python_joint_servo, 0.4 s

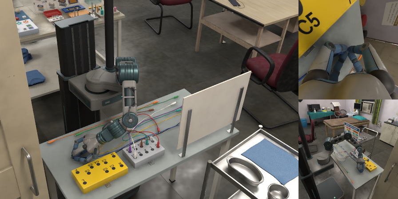R joints -35 69 57 90 56 22 109, 385 -345 24, -45 -62 -64, -84 4 55, 9, tips 0 -17 157, 11 0 154, 0 11 154, -16 0 157. Torso joints 580. Base. Camera 1520 -892 1289, -60 53 -60, 63 77 5
arm.servo_j([-0.610, 1.197, 0.995, 1.563, 0.975, 0.388, 1.901])
arm.gripper.move(0.009)
arm.move_thumb(0.000, -0.017, 0.157)
arm.move_index(0.011, 0.000, 0.154)
arm.move_middle(0.000, 0.011, 0.154)
arm.move_ring(-0.016, 0.000, 0.157)
torso.move(0.580)
base.move(0.000, 0.000, 0.000)

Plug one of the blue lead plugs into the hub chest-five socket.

arm.servo_j([-0.613, 1.201, 0.944, 1.579, 0.987, 0.408, 1.868])
arm.gripper.move(0.000)
arm.move_thumb(0.000, -0.013, 0.155)
arm.move_index(0.010, 0.000, 0.153)
arm.move_middle(0.000, 0.009, 0.153)
arm.move_ring(-0.008, 0.000, 0.153)
